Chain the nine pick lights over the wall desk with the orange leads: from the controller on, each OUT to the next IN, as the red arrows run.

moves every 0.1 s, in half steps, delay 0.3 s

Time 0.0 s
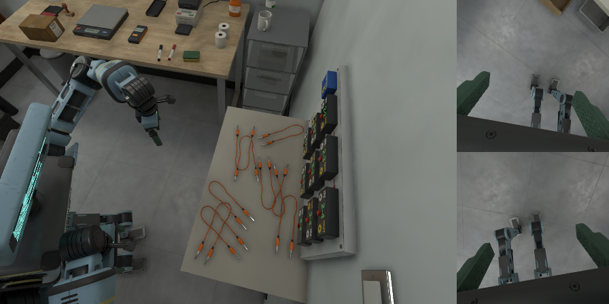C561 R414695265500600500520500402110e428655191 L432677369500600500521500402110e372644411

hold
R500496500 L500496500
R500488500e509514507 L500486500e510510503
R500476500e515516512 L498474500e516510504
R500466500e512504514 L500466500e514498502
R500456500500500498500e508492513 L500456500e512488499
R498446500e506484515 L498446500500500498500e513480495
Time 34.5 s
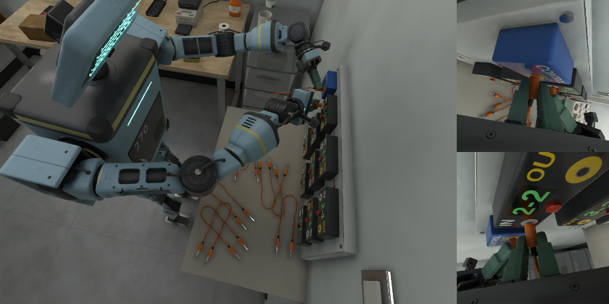C561 R581654382576543549488583446013e482636306 L585652400535547419488416447012e497653464

hold
hold
R519500496 L516500496
R508500498501502496512 L504500499497496497513
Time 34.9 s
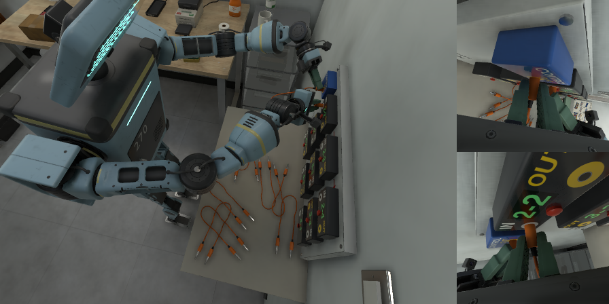C561 R581654382576543548487583446013e482636307 L585652400535547419488417446012e498653464

R506500499 L502500500
hold
R497502503
R496498501
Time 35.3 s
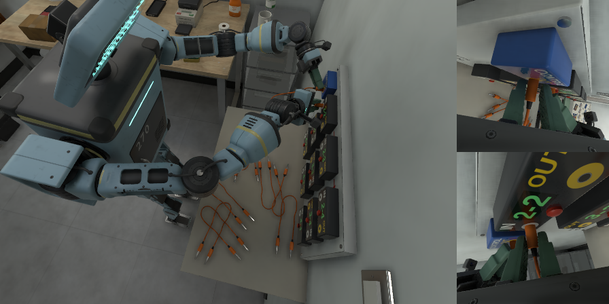C561 R582654382577542548488584447022e482636305 L586651400536546419487416447025e497654465

hold
hold
hold
hold
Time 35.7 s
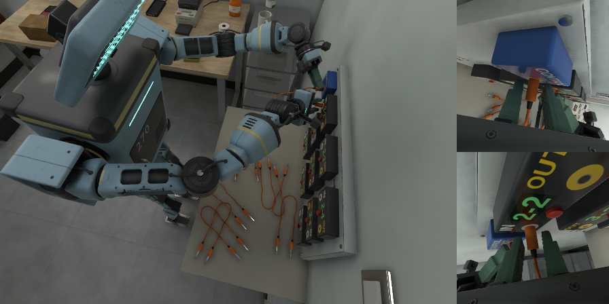C561 R582654382577541548488584447025e482636305 L586652400537545419487416447025e497654466

hold
hold
hold
L500498498
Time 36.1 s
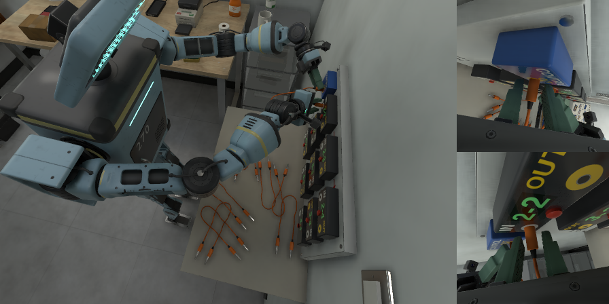C561 R582654382577541548488584447025e482636305 L586652400537545419487416447025e496654466

hold
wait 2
R469484482e499490451 L478486528500498502500
R436468463e495486409 L455472553
R423468450496494501500e489486398 L441468548500496510500
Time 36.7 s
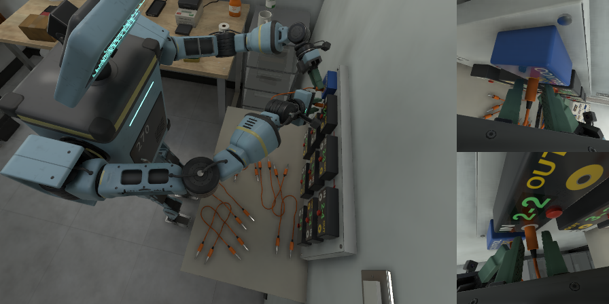C561 R582654382577541548488584447025e482636305 L586652400537545419487416447025e496654466

R423484450492486502500e482488404 L437480521501494524500e471480546
R442510454486478503500 L442494497503492532500
R469532464482470502500 L450498481504492534500
R485548473480466503500 L455504475504490536500
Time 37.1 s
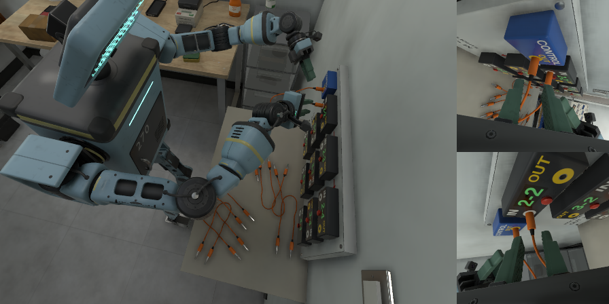C561 R567649373575543550491582444025e480633285 L574646408536549421497416446025e489652477

R491550478480466501500 L457504473502490534500
R489548478479466499500 L459504473502490534500
R489550478479466497500 L464504469504492536500
R490550476481466496500 L472504467504492536500
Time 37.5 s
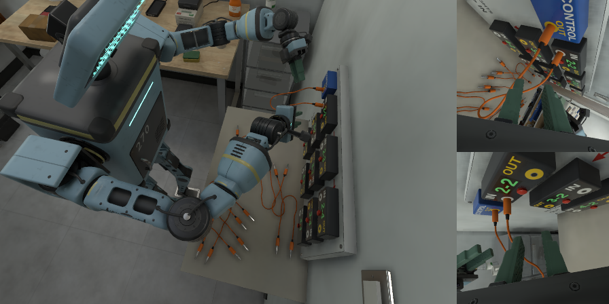C561 R562656367563550559502575434025e478632277 L565647404528559424520419445025e489649479

R491550478481466496500 L478504466502490534503
R491550478480466494500 L480504466502490534500
R489550480480466492500 L480502466502490534500
R491548478481468490500 L480504466502490534500
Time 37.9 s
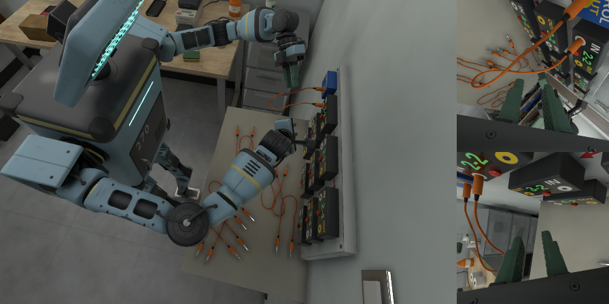C561 R560667362549559565521564426025e477636275 L558648397517567427544429445025e491648476

R491548478481468490500 L482504467504490534505
R491550478481466490500 L484504467504490534500
R491550478483466488500e499516506 L484504465502490534503
R491550478485468487500e499514504 L484506465502490534500
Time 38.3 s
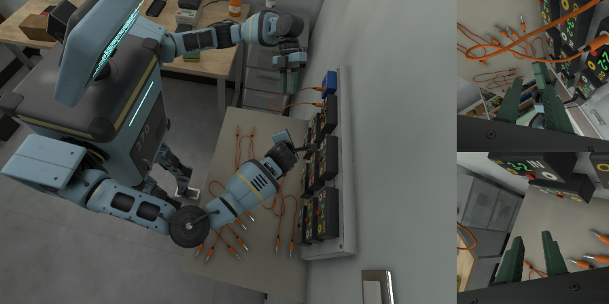C561 R558679356535566566546549426025e476644276 L553649389502571429567447449033e497646469

R492548475484468485500 L484504467502490534503
R491550478484466485500 L482502467502490534500
R491550478486466485503 L482506465504490536503
R491550478488468482500 L480506459504490534500e514496470
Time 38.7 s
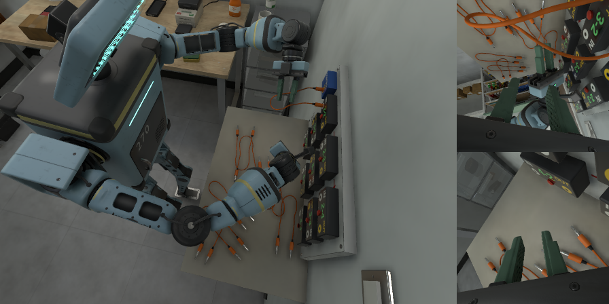C561 R556689352526571565565537434025e476647277 L550649382490571430581465453039e500646464

R491550478488468482500 L477506452502492534500e514498470
R491550478490468482500 L471508437502492528500
R491550478492468481500 L461512421502494516500
R493544477492470483500 L458508417499498506500
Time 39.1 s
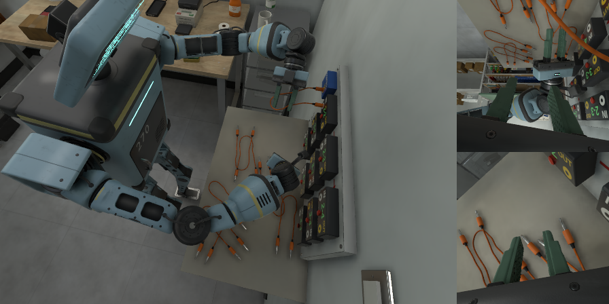C561 R553701346518576563585520452028e475653278 L545651373475567431591492459042e504645455

R492538481493474485500 L463508426
R493532487495478487500 L477506452
R495530487497480488500
R498522490498486492500 L500500498
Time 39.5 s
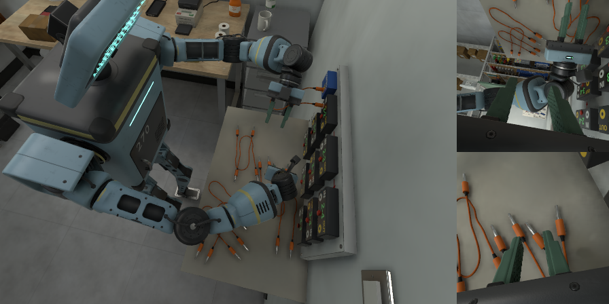C561 R552710342513577562595508470028e474657279 L537653358471566430592500462042e505647449

R499510496
hold
hold
hold
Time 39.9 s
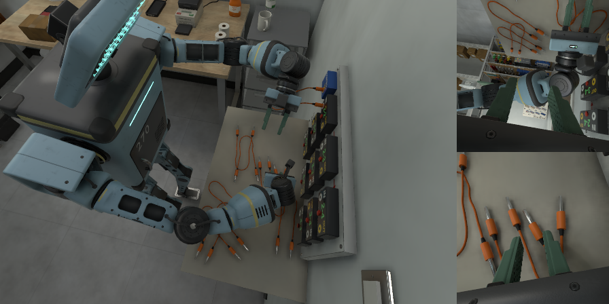C561 R551715340511578562598500482028e473660280 L535653353471566430592500462042e506648446

R505508497
R511518495
R510524506
R506526515500502498500
R504524519
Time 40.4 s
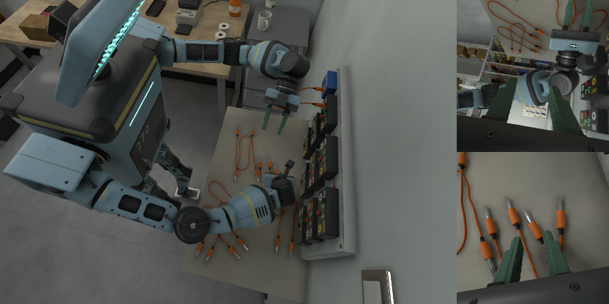C561 R552717339511578562598500482028e474660282 L535653353471566430592499462042e506648446

R504520516
L500500500
R498506502
hold
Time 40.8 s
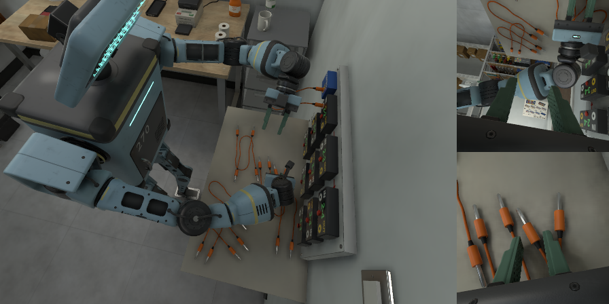C561 R553722342512578562598500481028e474662286 L535653353471566430592499462042e506648446

R498506502500500500473
hold
R500506500
R502506498498500500500
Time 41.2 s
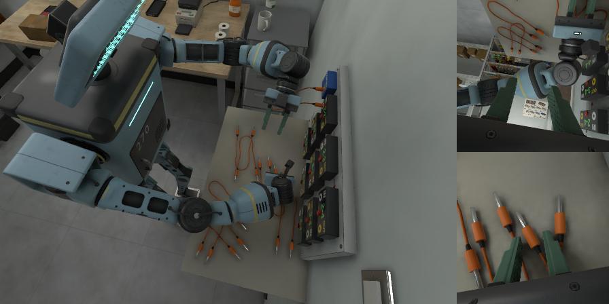C561 R553722343513577562598500481027e474662287 L535653353471566430592499462042e506648446

hold
hold
R501468496500504500500e500480475
R500428492500508502500e501464449
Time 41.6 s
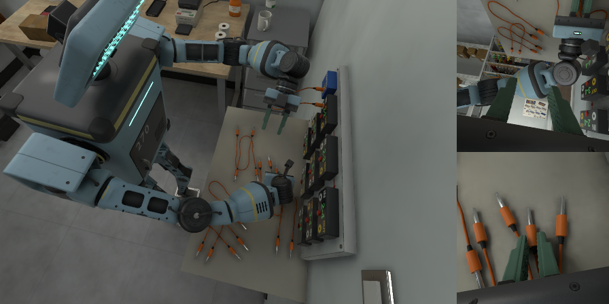C561 R553722343512578562598500481013e474662288 L535653353471566430592499462042e506648446

R497398488501518504500e497452433
R490398484502526508500
R492388481502530510500
R491392479502534510500
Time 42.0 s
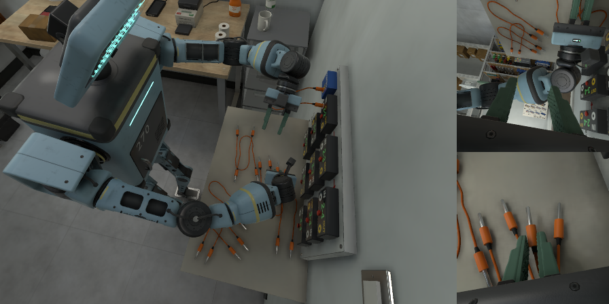C561 R553714343514577562598500478013e474658282 L535653353471566430592499462042e506648446

R492394481504536509500e488440447
R491392479507534511500e488436456
R491392479507534511500
R491392479506536509500
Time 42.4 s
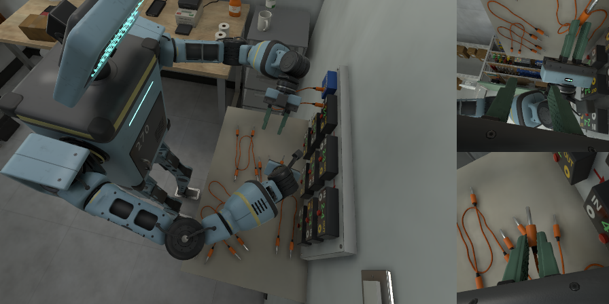C561 R551688338524578558588507453013e472644265 L535653353471566430592499462042e506648446

R491392479506536509500
R492392481506536509500e485434479
R492392481508536506500e486432485
R491392479508536506500e485438487
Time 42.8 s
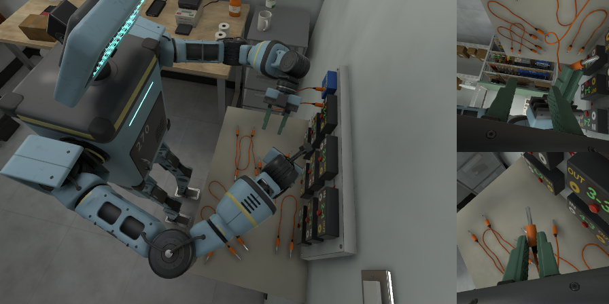C561 R549667334533577555574514435013e469634260 L535653353471566430592499462042e506648446

R493392479508536506500e484440493
R492394481510534506500e485438499
R492390481509534504500
R491392479509536504500
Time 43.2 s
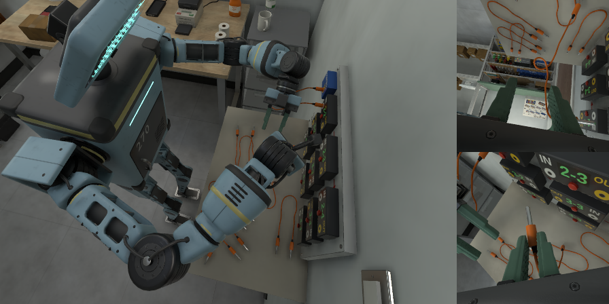C561 R547643330543576548553522418013e466620256 L535653353471566430592499462042e506648446

R493392479509536504500
R493392479509536502500 L499500494
R492390481509536502500e480434521 L492500465
R492390481511536502500e479432525 L485500434
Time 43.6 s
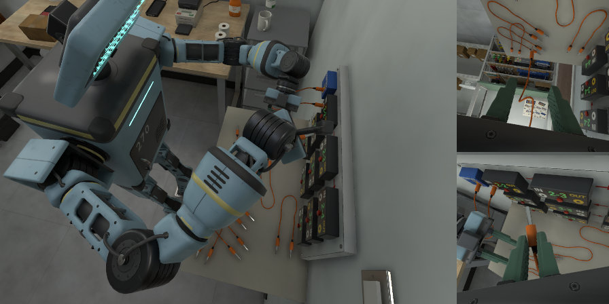C561 R545620326552575541529530409013e463606256 L535653353471566430592499462042e506648446

R491390479510536500500e480434531 L482500422
R493396479508536500500 L485502427
R494404483508532498500 L488498437
R495426489506524499500 L489500451
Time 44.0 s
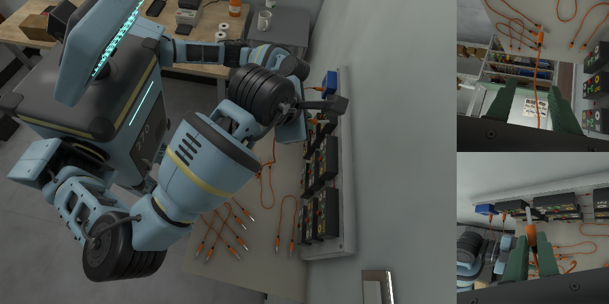C561 R543595321561573531503537407013e459592261 L534653346471566430592499461042e507648441

R496460493504514499500 L493502471
R499486496
hold
hold
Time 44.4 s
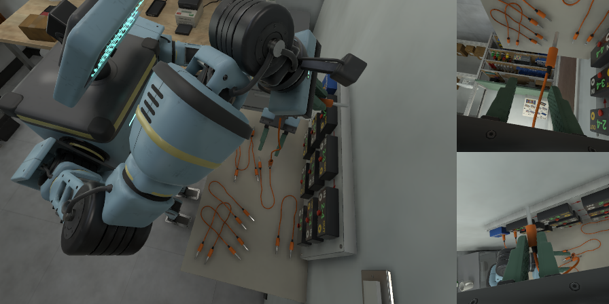C561 R542575318567571520482543411013e456581268 L531653332471566430592500461042e508647431

hold
hold
hold
R500500500
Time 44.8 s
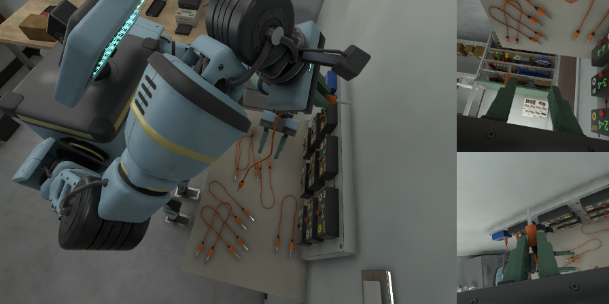C561 R542573317568571520480543412013e456581269 L530653331471566430592500462042e508647430

hold
hold
hold
hold
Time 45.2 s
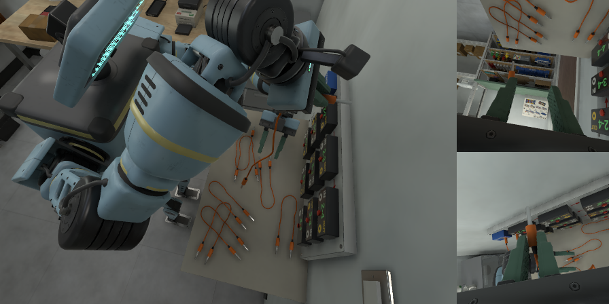C561 R542573317568571520480543412013e456581269 L530653331471566430592499462042e508647430

hold
hold
hold
hold
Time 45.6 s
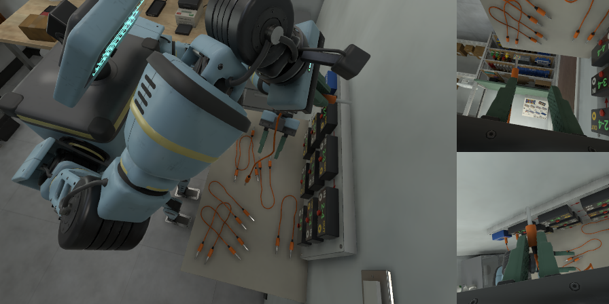C561 R542573317568571520480543412013e456581269 L530653331471566430592499462042e508647430

hold
hold
hold
hold
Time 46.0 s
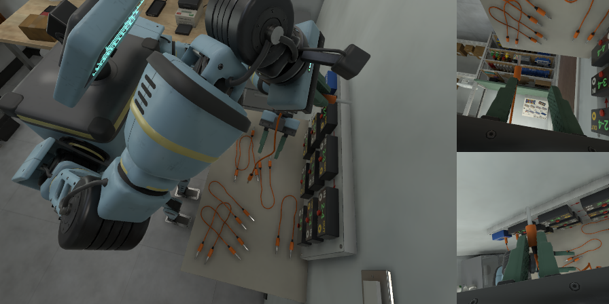C561 R542573317568571520480543412013e456581269 L530653331471566430592500462042e508647430

hold
hold
hold
hold
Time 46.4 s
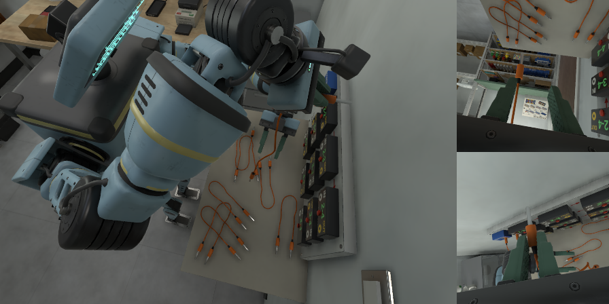C561 R542573317568571520480543412013e456581269 L530653331471566430592500462042e508647430

hold
hold
hold
hold
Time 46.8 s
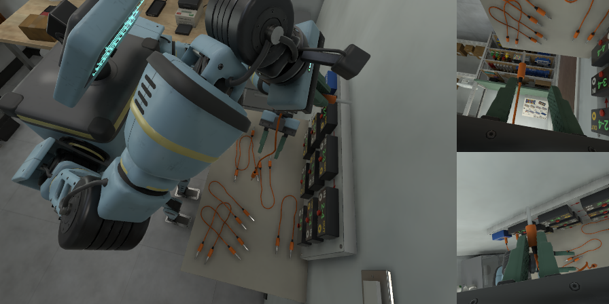C561 R542573317568571520480543412013e456581269 L530653331471566430592500462042e508647430

hold
hold
hold
hold
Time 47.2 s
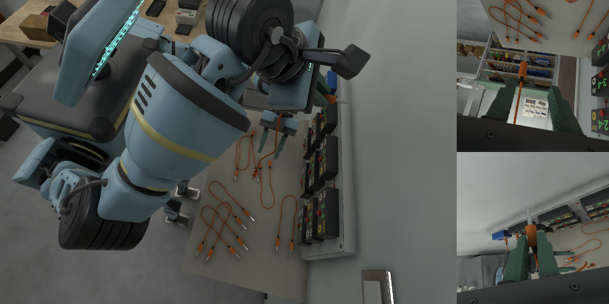C561 R542573317568571520480543412013e456581269 L530653331471566430592500462042e508647430

hold
hold
hold
hold
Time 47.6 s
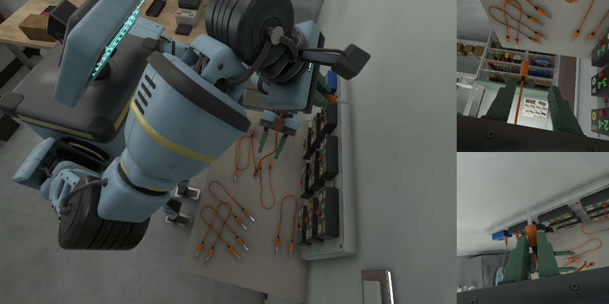C561 R542573317568571520480543412013e456581269 L530653331471566430592500462042e508647430

hold
hold
hold
hold
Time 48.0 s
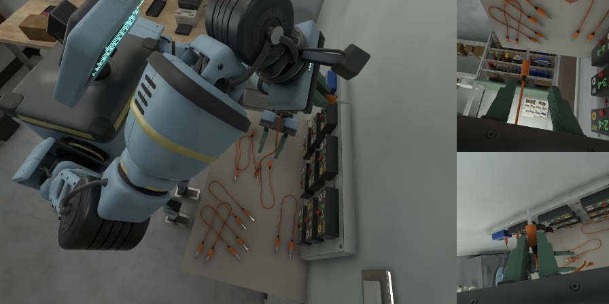C561 R542573317568571520480543412013e456581269 L530653331471566430592500462042e508647430

hold
hold
hold
hold
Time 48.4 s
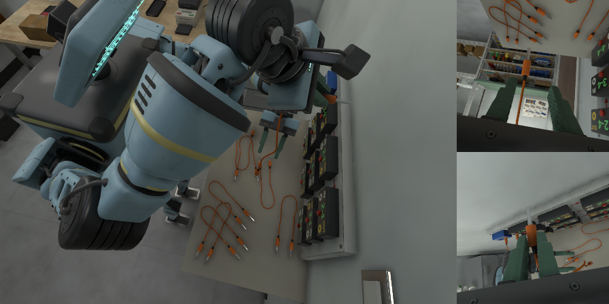C561 R542573317568571520480543412013e456581269 L530653331471566430592500462042e508647430

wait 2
L484520485495500507500
L468540468492500512500
L468546458494500510500
L478536458
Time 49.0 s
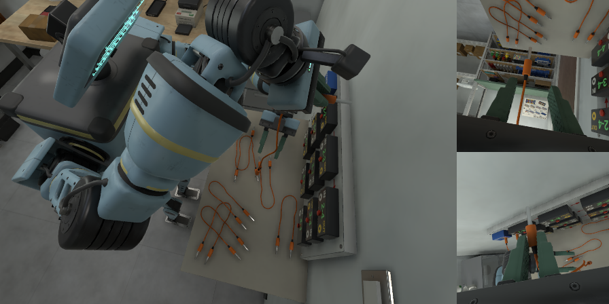C561 R542573317568571520480543412013e456581269 L530653331471566430592500462042e508647430

L484528467
L489520478
L493510489
hold
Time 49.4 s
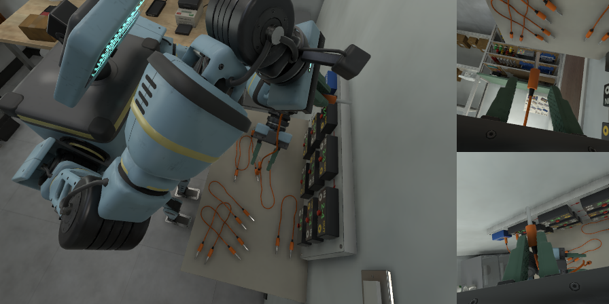C561 R542573317568571520480543412013e456581269 L525662323467561428592504461042e507654426

hold
L502500500500500500460
L500500500500500500460
L500500500500500500462
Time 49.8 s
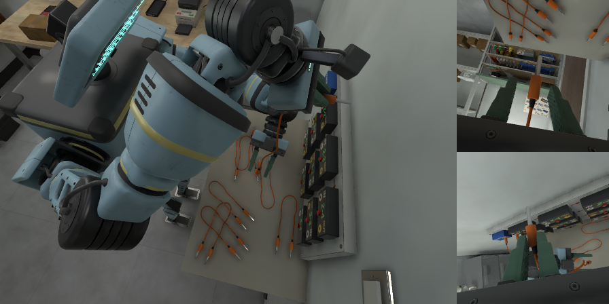C561 R542573317568571520480543412013e456581269 L523664320467561428592504461042e506656424

hold
hold
hold
hold
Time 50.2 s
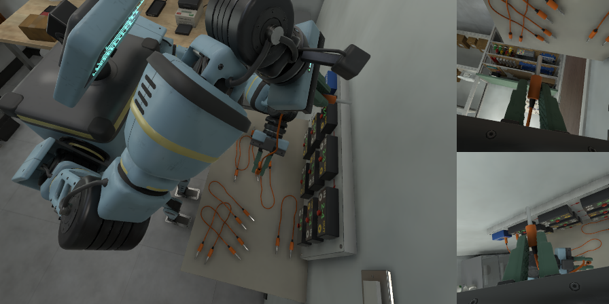C561 R542573317568571520480543412013e456581269 L523664320467561428592504461013e506656424

hold
R501526504504500499500 L507494515503506485500
R502552510510500498500 L515488529505510470500
R504564509511500495500e498534457 L518484535506512464500e510466526
R502562510510500498500 L518486533506514466500
R500562510510498498500 L518486535506514466500
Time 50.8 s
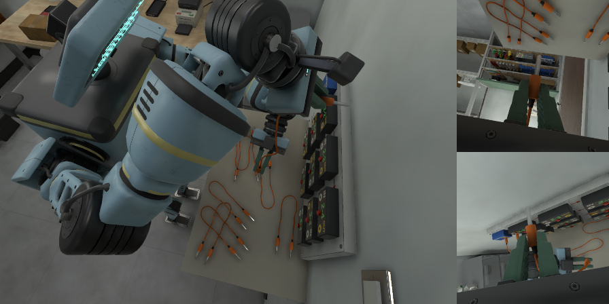C561 R542579318568570522480546414013e456584265 L525663323472566430591494458013e507653426

R503562512512498497500 L518486535506514464500
R503560512512500497500 L518486535506512466500
R501560514510500498500 L518486533506512466500
R499560515510500498500e499528478 L518488533506514466500
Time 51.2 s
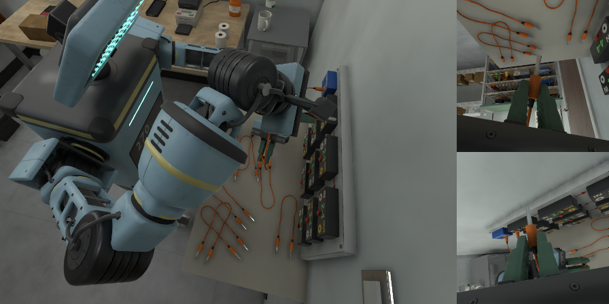C561 R542591320570566527482552417013e456590259 L528661330482574435583475450013e508648431

R499560515510500498500e497528478 L518486535506514464500
R499560515510500498500e500532482 L518486535506512466500
R500560516510500498500e503532485 L518484535505512466500
R498560519512500497500e503532485 L518488533506514466500
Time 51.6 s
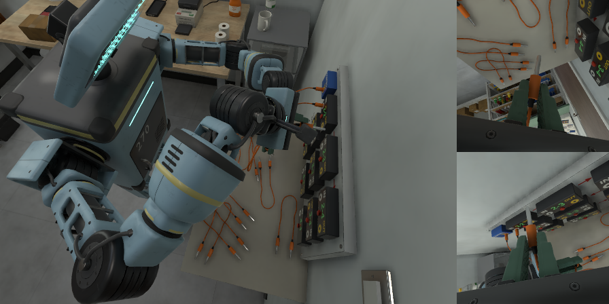C561 R543606323571562532483560422013e456599252 L532657338499580440566455440013e508643438

R498560519512500497500 L518490533506514466500
R496556519510500498500 L518484533506512464500
R495558524510500498500 L518484535504512464500
R494558526510500498500 L516486535506514466500
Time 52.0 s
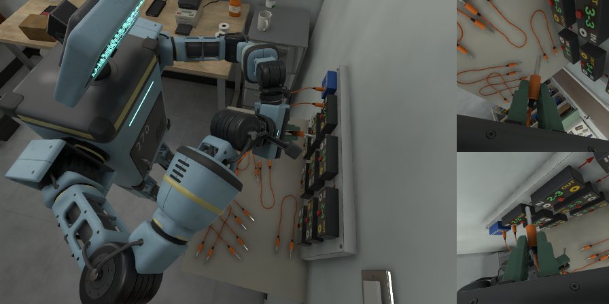C561 R543619327573558537484566427013e457606249 L536655345515581443546443432013e507640445

R496556526510500498500 L518488535506514466500
R498554527510500498500 L518486533506512466500
R500554529510500498500e512534506 L518488533505512466500e485492540
R508552533508500498500e517530512 L518486535504512464500
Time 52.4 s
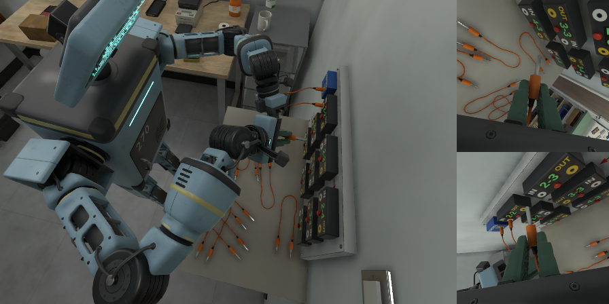C561 R541632333574554541485572432013e458614248 L540651353531577444522437426013e505639453

R516548535506500499500e523530521 L518486535506514464500
R524544533504500499500e526530525 L523494530506514466500
R527532529e525522527 L529498520505512468500
R526528525e520518526 L539514499503508479500
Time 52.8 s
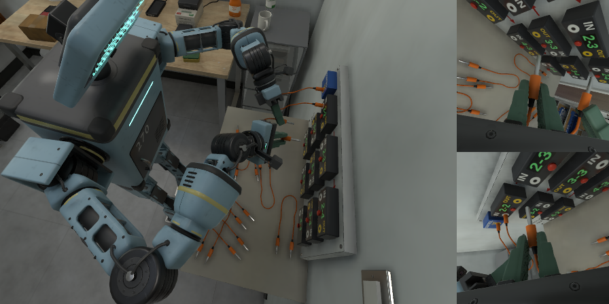C561 R543643340574551544486576436013e462621250 L544648360545569443498437422013e502638462

R523522519e518514523 L543524482501504487500
R515512511e509506514 L529520481
hold
hold
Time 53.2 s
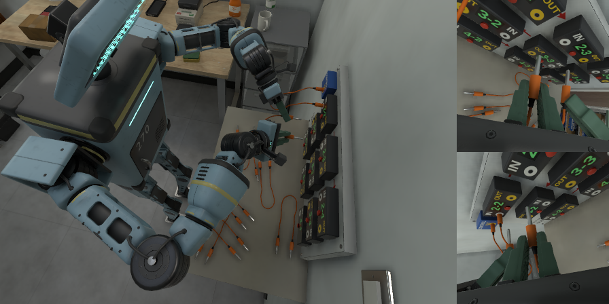C561 R548649345574550544486576437013e466625255 L551650362553562442483441421013e500640464

hold
hold
hold
L502500500
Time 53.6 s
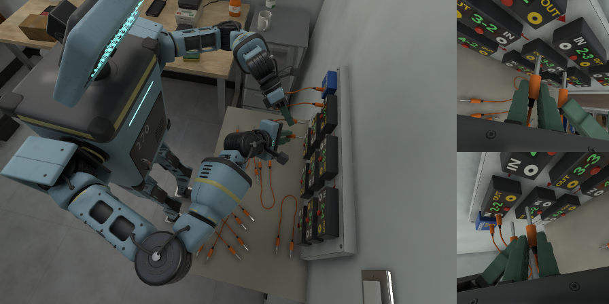C561 R549650346575550544487576437013e467626257 L553651360553561442482441421013e501641462

hold
hold
hold
hold
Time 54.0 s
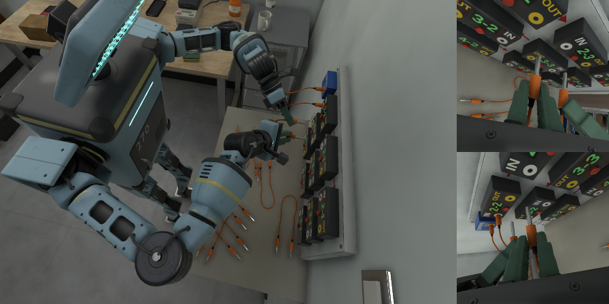C561 R549650346575550544486576437013e467626257 L554652360553561442482441421013e501641462

R527510484500502500500 L532510505500502498500
R553518469 L561518508
R560516474 L564516502
R550504484502500498500e509498514 L550504495
R535500492 L535498492
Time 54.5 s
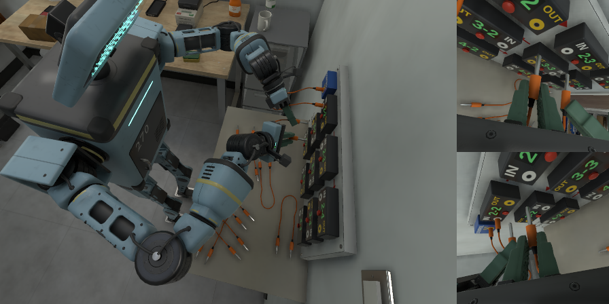C561 R553651343575550543486576437013e467626257 L558653361553561441481441421013e501641462

R525498494 L525498494
R523500495 L523500495
R525500494 L525500494
R525500494 L525500494
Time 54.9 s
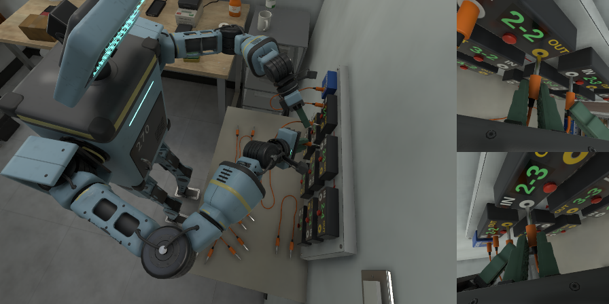C561 R563653340575549544487577437013e469627259 L568654360553561441481441422013e503642458

R525500494 L525500494
R527500494 L525500494
R529500491 L529500493
R533500490 L531500493
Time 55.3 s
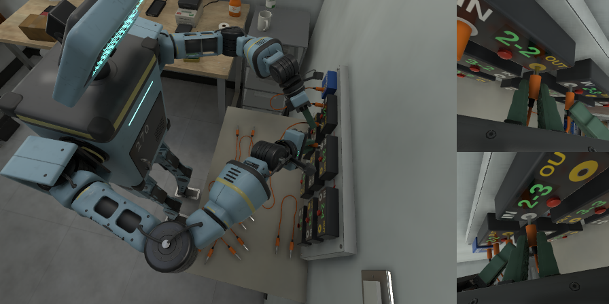C561 R568653339575549544486577437013e471627262 L573654359553561441481441422013e504642454

R533500490 L529502493
R529500491 L529502493
R531500491 L533502492
hold
